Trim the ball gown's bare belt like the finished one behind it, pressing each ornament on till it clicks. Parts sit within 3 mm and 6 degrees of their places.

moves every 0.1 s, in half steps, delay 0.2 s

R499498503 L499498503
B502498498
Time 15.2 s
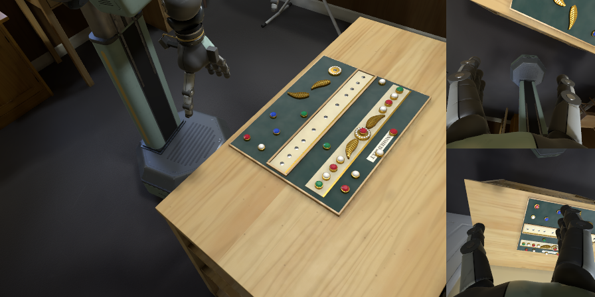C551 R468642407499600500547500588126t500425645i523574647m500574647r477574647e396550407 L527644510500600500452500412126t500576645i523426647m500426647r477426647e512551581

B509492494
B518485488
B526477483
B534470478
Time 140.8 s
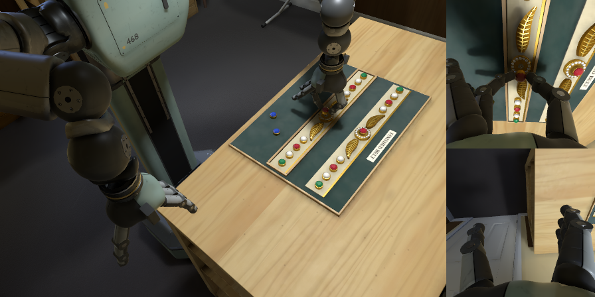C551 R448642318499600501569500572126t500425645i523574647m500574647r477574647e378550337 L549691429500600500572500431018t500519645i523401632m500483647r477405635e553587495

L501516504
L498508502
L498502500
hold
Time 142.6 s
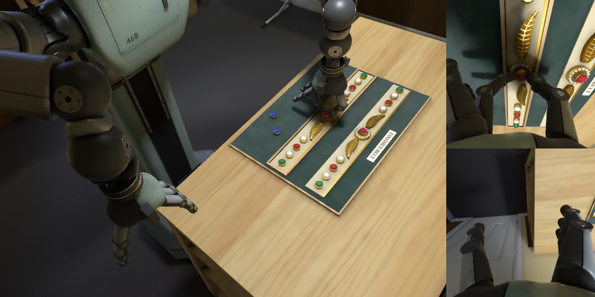C551 R448641318499600501569500572126t500425645i523574647m500574647r477574647e378549337 L550693430500600500572500431000t500512643i523401632m500494643r477404635e553587496

L496498503t500489496i500506505m500513495
Lt500505503i500493494m500491506r500491492
Lt500503502m500492504
L498502500t500490496i500495496m500513494r500494495
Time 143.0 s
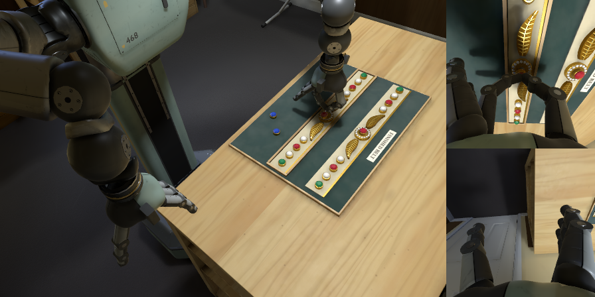C551 R448642318499600501569500572126t500425645i523574647m500574647r477574647e378549337 L549692430500600500573500431000t500510643i523406636m500496643r477406637e553587497

L498512500t500501501i500496497m500498501r500496497
L498518502t500497499i500499499m500505498r500499500
L498512502t500500501i500505504m500499501r500506505
Lt500496499m500505498r500505504
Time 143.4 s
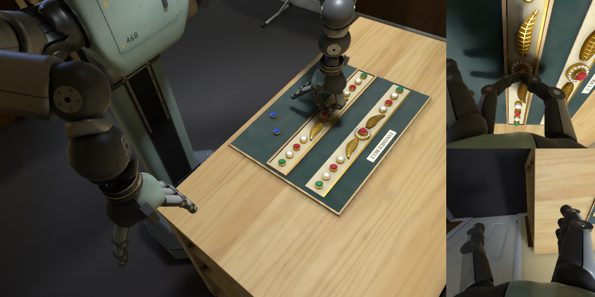C551 R448642318499600501569500572126t500425645i523574647m500574647r477574647e378549337 L549695430500600500572500431000t500510644i523398630m500494644r477398629e553588496

L500498500500500500500t500501501i500498498m500496502r500497497
Lm500496502r500495496
Lt500502501r500495496
L498500502r500496496
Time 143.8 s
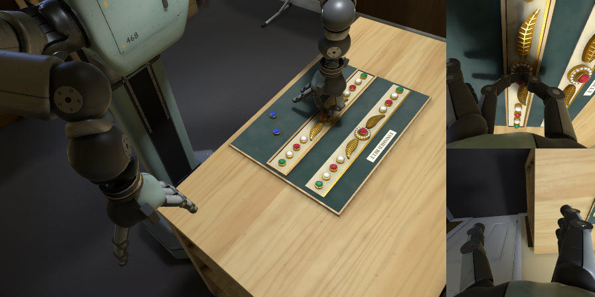C551 R448642318499600501569500572126t500425645i523574647m500574647r477574647e378549337 L549695430500600500572500431000t500510644i523400631m500492646r477402634e553588496

L496504503r500496497
L497512505
L498522502
L500522502
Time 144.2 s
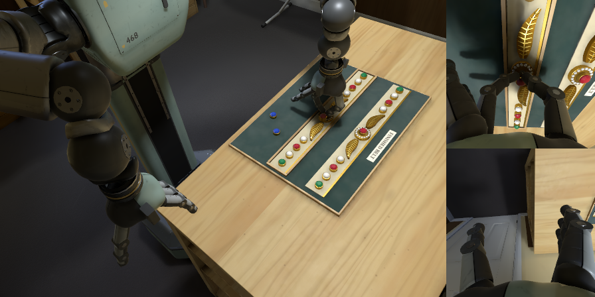C551 R448642318499600501569500572126t500425645i523574647m500574647r477574647e378549337 L549697431500600500572500431003t500511645i523398629m500491646r477399631e553589496

hold
hold
Lt500497499i500502502m500507498r500502502
Lt500492497i500505504m500514494r500506505
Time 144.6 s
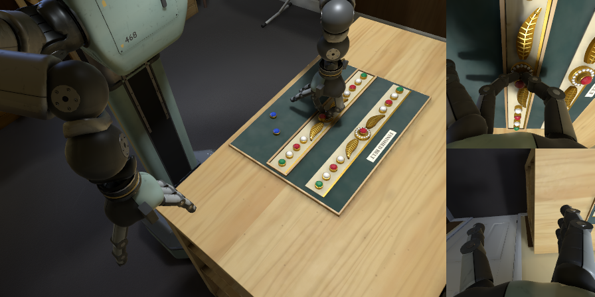C551 R447642318499600501569500572126t500425645i523574647m500574647r477574647e379549337 L549697430500600499572499431003t500510644i523398629m500490646r477397629e553589496

L497512505t500494498i500504504m500512495
L493498508t500504501i500501501m500499500r500502501
L493486508t500514502i500497498m500487502r500496497
L497476505t500516502i500497497m500483502r500495495
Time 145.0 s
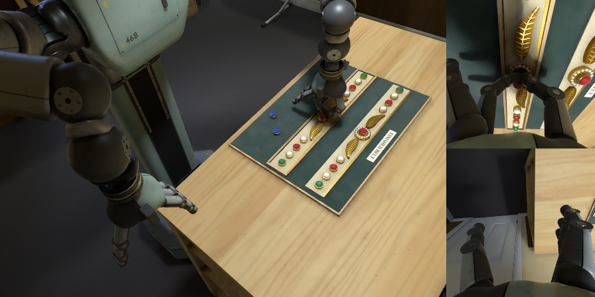C551 R448642318499600501569500572126t500425645i523574647m500574647r477574647e379549337 L549697430500600500572500431000t500508643i523400632m500494644r477403634e553589496

L496472499r500496497
L490476492
L487484488i500496496
L487490486i500496496
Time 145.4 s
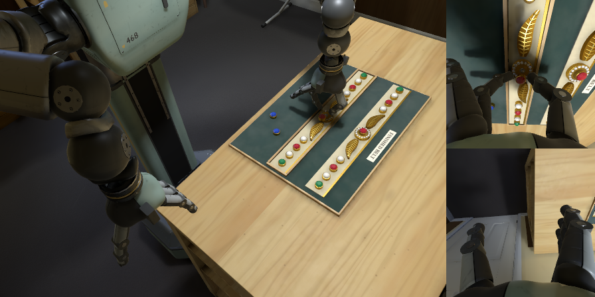C551 R448641318499600501569500572126t500425645i523574647m500574647r477574647e378549337 L548692430500600500572500431027t500523645i523400632m500478646r477397629e553587496

L490494490
hold
hold
hold
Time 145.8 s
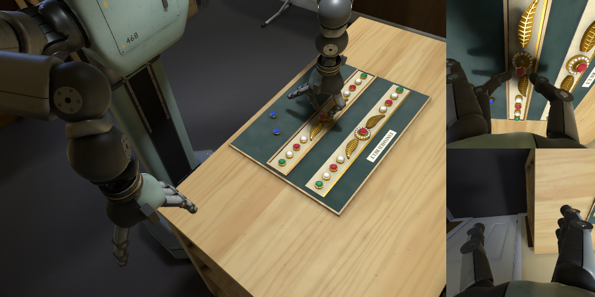C551 R448642318499600501569500572126t500425645i523574647m500574647r477574647e378549337 L546691428500600500572500431030t500524645i523400632m500477646r477397629e553587494

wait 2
L498506498
L497516496
L498522498
L498522500
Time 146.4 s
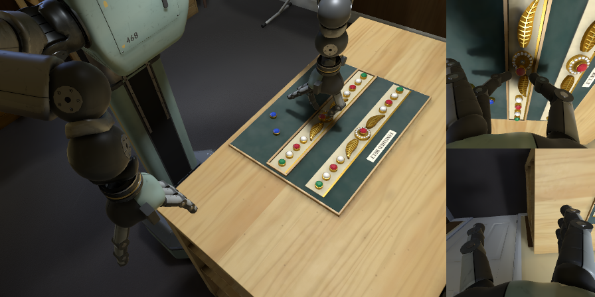C551 R448642318499600501569500572126t500425645i523574647m500574647r477574647e378549337 L546692427500600500572500431030t500524645i523400632m500477646r477397629e553588493

L498516502
L498510502
L500504502
hold
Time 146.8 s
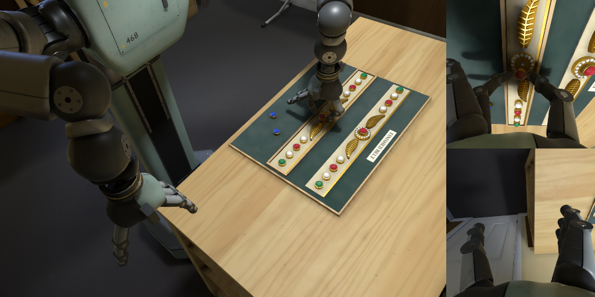C551 R448642318499600501569500572126t500425645i523574647m500574647r477574647e378549337 L546697427500600500572500431030t500524645i523400632m500477646r477397629e553590492

hold
Lt500498500i500497497m500501500
Lt500495500m500504500
hold
Lt500495500i500497497m500504500
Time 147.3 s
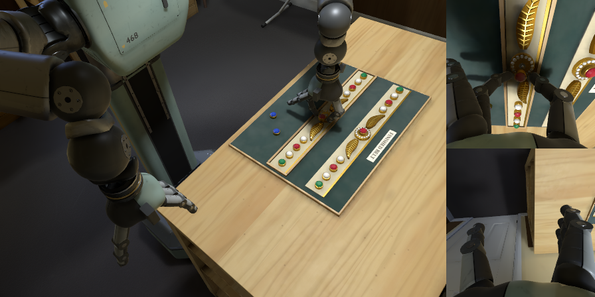C551 R448642318499600501569500572126t500425645i523574647m500574647r477574647e378549337 L546697427500600500572500431027t500523645i523400632m500478646r477397629e553590492

Lt500495500m500504500
Lt500495500m500504500
Lt500499500m500501500
Lt500499499i500498498m500502499r500501501
Lr500502502
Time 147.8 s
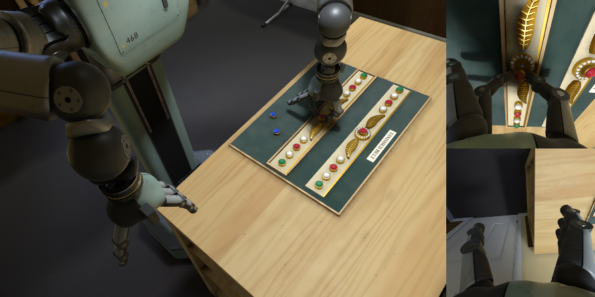C551 R448642318499600501569500572126t500425645i523574647m500574647r477574647e378549337 L546697427500600500572500431019t500518645i523401632m500481647r477397629e553590492

Li500498499
hold
Lr500501501
Li500501500r500501501
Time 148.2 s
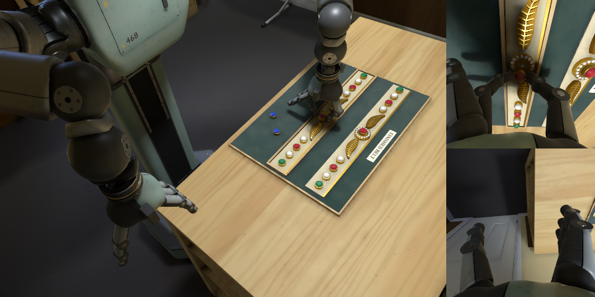C551 R448642318499600501569500572126t500425645i523574647m500574647r477574647e378549337 L546697427500600500572500431019t500519645i523401632m500482646r477399631e553590492

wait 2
L498496500
L498490502
L501484504i500501501
L506482507
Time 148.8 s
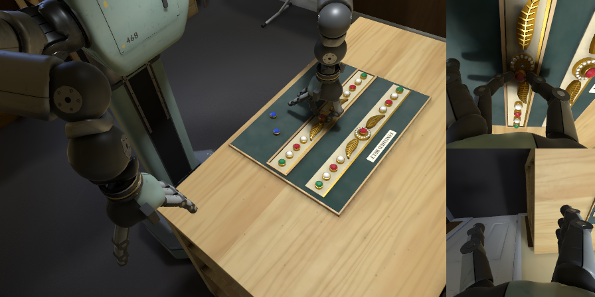C551 R448642318499600501569500572126t500425645i523574647m500574647r477574647e378549337 L546697427500600500572500431019t500519645i523402633m500482646r477400632e553590493

L510486510
L513492512e499488504
L510496508e500492500
hold
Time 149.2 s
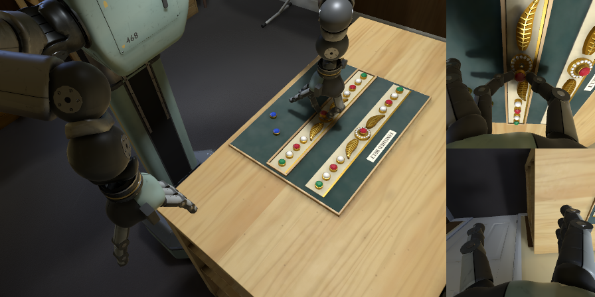C551 R448642318499600501569500572126t500425645i523574647m500574647r477574647e378549337 L548694428500600500572500431019t500519645i523403633m500482646r477400632e553588494

hold
hold
hold
Re505510503 L501502506e500510502
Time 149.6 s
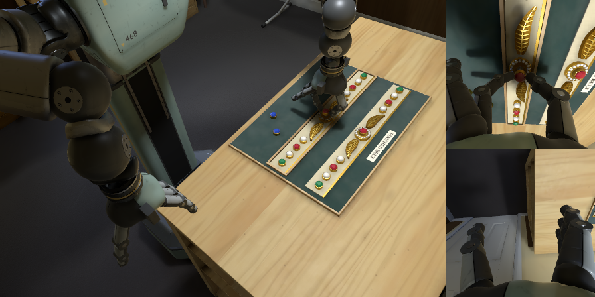C551 R448642318499600501569500572126t500425645i523574647m500574647r477574647e379549337 L549694429500600500572500431019t500519645i523403633m500482646r477400632e553587495

L504506509
L504510509
L503510504
L498510502
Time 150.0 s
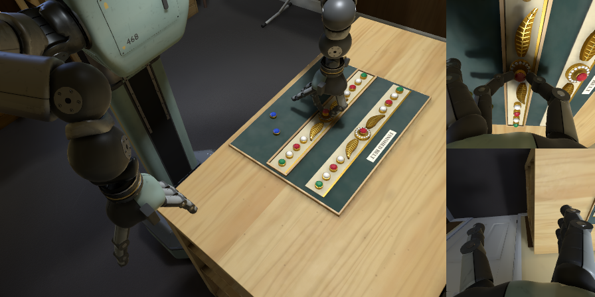C551 R448642318499600501569500572126t500425645i523574647m500574647r477574647e378550337 L550695430500600500572500431019t500519645i523403633m500482646r477400632e553589496

L498504498
hold
hold
hold
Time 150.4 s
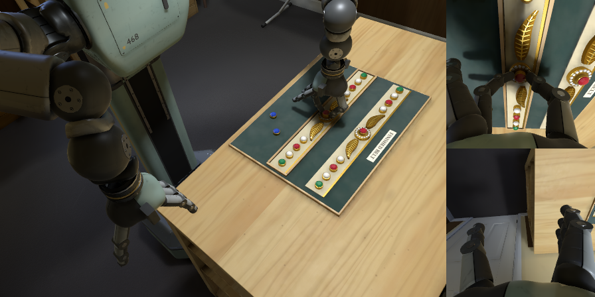C551 R448642318499600501569500572126t500425645i523574647m500574647r477574647e378550337 L550697430500600500572500431019t500518645i523403633m500482646r477400632e553590496

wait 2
Lm500501500
Lt500501500m500501500
Lm500499500
Lm500499500
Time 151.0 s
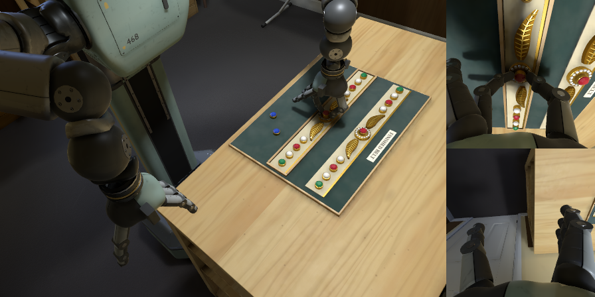C551 R448642318499600501569500572126t500425645i523574647m500574647r477574647e378550337 L550697430500600500572500431019t500518645i523403633m500482646r477400632e553590496

Lt500501500m500498500
L498498502t500502500m500498500
Lt500504500i500499499m500497500
Li500497498m500498500r500498499
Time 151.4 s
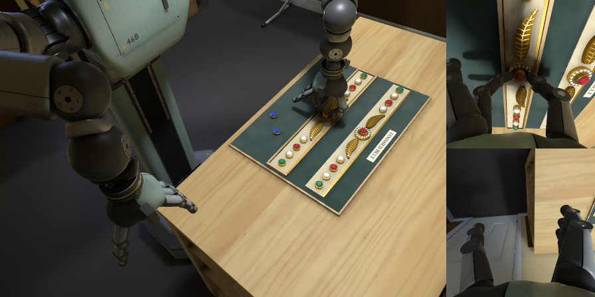C551 R448642318499600501569500572126t500425645i523574647m500574647r477574647e378550337 L550697430500600500572500431022t500520645i523403633m500480647r477400632e553590496

Lt500503500i500496497r500498498
Li500496497r500498498
Lr500498498
Li500498498r500497497
L498488500
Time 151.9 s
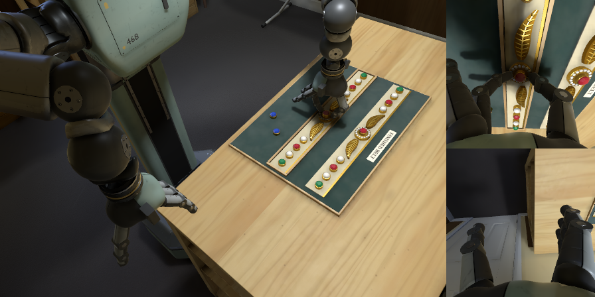C551 R448642318499600501569500572126t500425645i523574647m500574647r477574647e378550337 L550696430500600500572500431028t500523645i523399630m500478647r477400632e553590496

L498472500r500496496
L498472502
L498484502
hold
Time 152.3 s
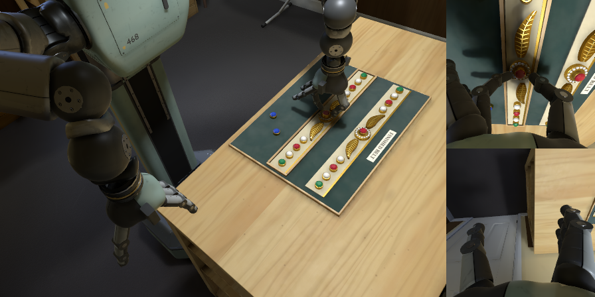C551 R448642318499600501569500572126t500425645i523574647m500574647r477574647e378550337 L550692430500600500572500431028t500524645i523398629m500478647r477400632e553588497

hold
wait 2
L498500502t500498500m500502500r500497497
Lt500495500m500505500
L496500503
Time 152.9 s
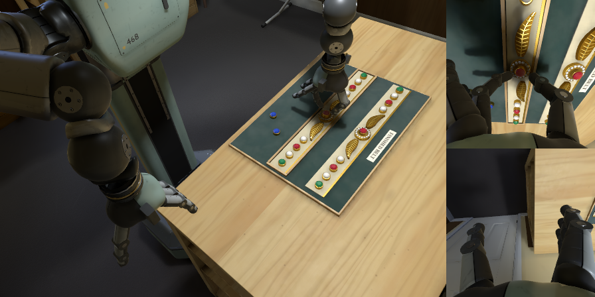C551 R448642318499600501569500572126t500425645i523574647m500574647r477574647e378550337 L550692430500600500572500431028t500524645i523398629m500478647r477400632e553588497

L494500501t500495500m500505500r500497497
L494498501t500495500m500505500
L496498501t500495500m500505500
Lt500495500m500505500
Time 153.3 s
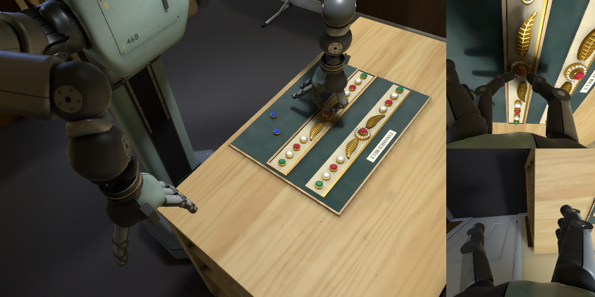C551 R448642318499600501569500572126t500425645i523574647m500574647r477574647e378550337 L549692430500600500572500431017t500518645i523398629m500484647r477401632e553588497

L498502502t500495500m500505500
L498512502t500496499i500500501m500506498
L498522502t500487494i500503503m500520490r500499499
L498530500t500499500i500500501m500501500r500496497
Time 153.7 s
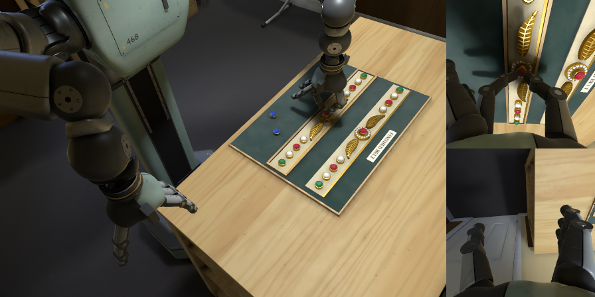C551 R448642318499600501569500572126t500425645i523574647m500574647r477574647e378550337 L549694430500600500572500431005t500513645i523397629m500490646r477401633e553589497

L498534502t500496499i500502502m500507498r500497498
L498534502i500502502r500498498
L498534502r500501501
hold
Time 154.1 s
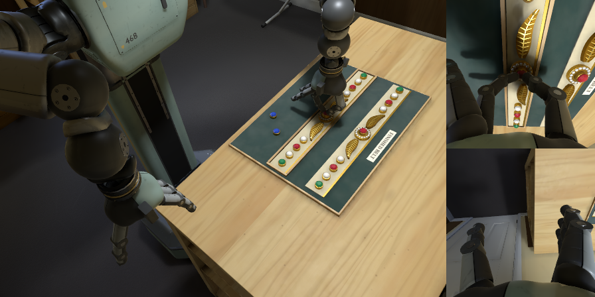C551 R447641318500600500569500572126t500425645i523574647m500574647r477574647e379550337 L549695430501600499573499431004t500512644i523399631m500490644r477399631e553590496

hold
L496518503t500498500m500506500
L496502503t500499500m500503500
L496488503t500501500m500500499r500501501
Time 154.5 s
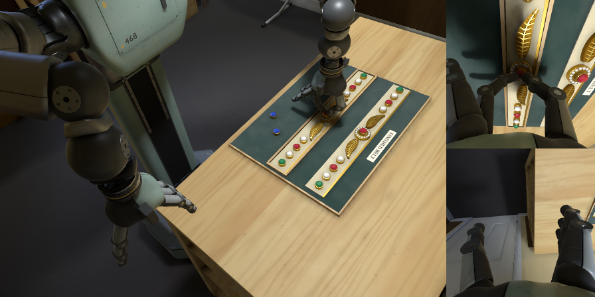C551 R447642318499600501569500572126t500425645i523574647m500574647r477574647e379550337 L549695430500600500572499431004t500511643i523400632m500489644r477401632e553590496

L494476501m500499499
L488476492500502498500t500502500
L479486480t500507501i500499499m500493502r500498499
L468496466500504500500t500511501i500498498m500489502r500497497e499494457
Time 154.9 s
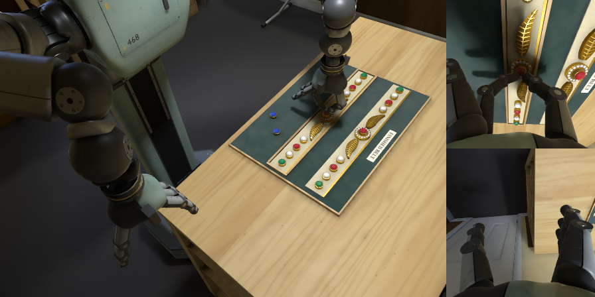C551 R448642318499600501569500572126t500425645i523574647m500574647r477574647e378550337 L549692429500600500572500431005t500512643i523400632m500489644r477402633e553588496

L464500456500506500500t500512501m500488502e497494446
L467502458500506500500t500509501i500497497r500496497
L473506467i500496496
L482504481500502500500t500503500
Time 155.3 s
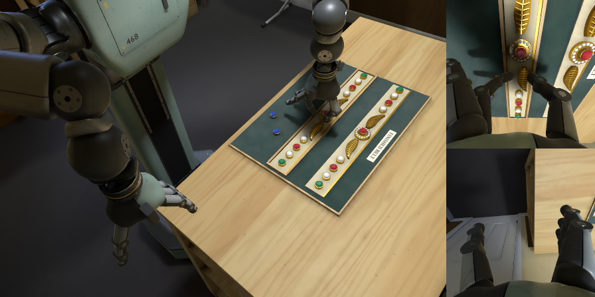C551 R448642318499600501569500572126t500425645i523574647m500574647r477574647e378550337 L542692421500600500569500428027t500523645i523401632m500478646r477401633e552587486

L488502490i500497498
hold
Li500496497
Li500498498
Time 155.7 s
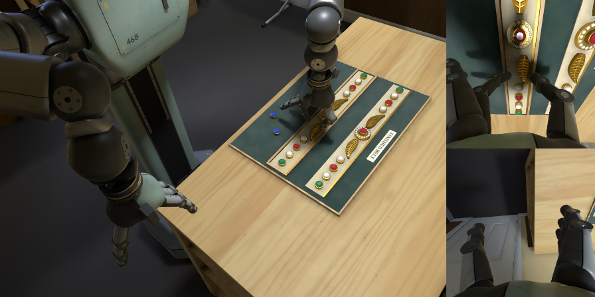C551 R448642318499600501569500572126t500425645i523574647m500574647r477574647e378550337 L539693418500600500569500427032t500526645i523399631m500476646r477398629e552588483

hold
hold
L500510500500502500500
L500520500500504500500t500494499i500499499m500509498r500502502
